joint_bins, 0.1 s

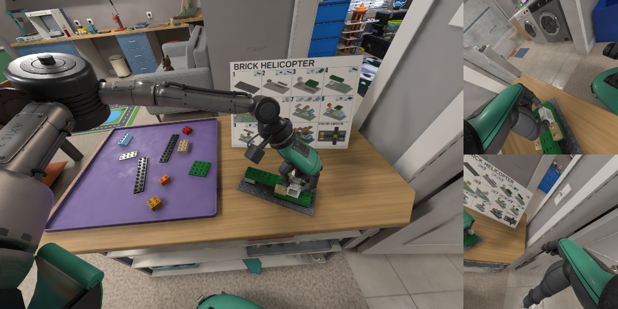R joints 77 79 -13 128 -89 107 -137, 390 -303 357, 0 0 -100, 100 -1 0, 96, tips 15 -12 123, 21 106 124, 4 106 125, -13 107 122, -28 104 102. L joints 112 37 -109 105 117 -45 -40, 457 -4 80, 0 1 -100, 7 100 1, 14, tips 15 -26 124, 15 -66 125, 7 -45 62, -10 -42 56, -22 -42 51. Torso joints 166. Base. Camera 180 32 459, 63 30 -71, 36 -93 -8

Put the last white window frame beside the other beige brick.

128 128 128 128 128 128 128 255 128 128 128 128 128 128 128 128 128 128 128 128 128 128 128 127 128 128 128 128 128 128 1 128 128 128 128 128 128 128 128 128 128 128 128 128 128 128 128 128 128 128
